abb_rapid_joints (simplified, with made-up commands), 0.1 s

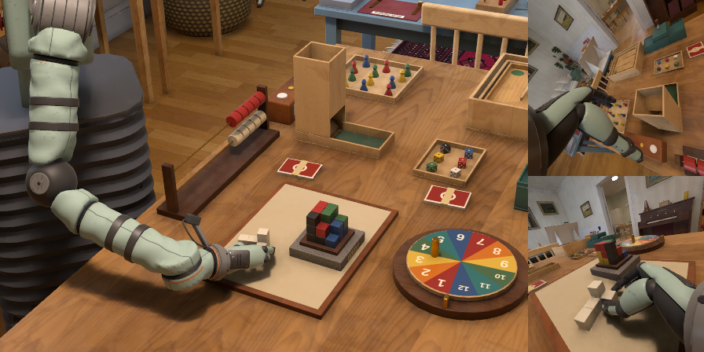R joints -15 22 33 77 123 -67 -8, 312 -469 28, 45 74 -49, 87 -50 5, 12, tips 14 23 105, 13 57 106, 6 38 52. L joints 65 10 -30 98 77 -148 111, 514 -3 336, 0 0 -100, -100 0 0, 81, tips 13 10 103, 18 -89 104, 3 -89 105. Torso joints 288. Base. Camera -13 -1770 1038, 21 82 -53, 96 -28 -5
T_ROB_R: MoveAbsJ [-15.1,22.1,33.0,76.7,123.1,-66.7,-8.2], v10, fine, tool0;
T_ROB_R: g_MoveTo 11.6;
T_ROB_R: Set_thumb [13.9,23.1,104.8];
T_ROB_R: Set_index [12.5,57.0,105.5];
T_ROB_R: Set_middle [5.7,37.5,52.3];
T_ROB_L: MoveAbsJ [64.5,9.6,-30.1,98.0,77.3,-148.4,110.5], v10, fine, tool0;
T_ROB_L: g_MoveTo 80.6;
T_ROB_L: Set_thumb [12.7,10.3,103.3];
T_ROB_L: Set_index [17.8,-89.0,104.3];
T_ROB_L: Set_middle [3.5,-89.5,105.3];
Set_torso [287.8];
Set_base [0.0,0.0,0.0];

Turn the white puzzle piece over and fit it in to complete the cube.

T_ROB_R: MoveAbsJ [-16.6,23.6,33.1,79.2,123.4,-66.9,-6.0], v100, fine, tool0;
T_ROB_R: g_MoveTo 17.8;
T_ROB_R: Set_thumb [12.9,17.9,104.8];
T_ROB_R: Set_index [12.5,60.9,105.5];
T_ROB_R: Set_middle [5.7,36.5,56.8];
Set_base [0.1,0.0,0.0];
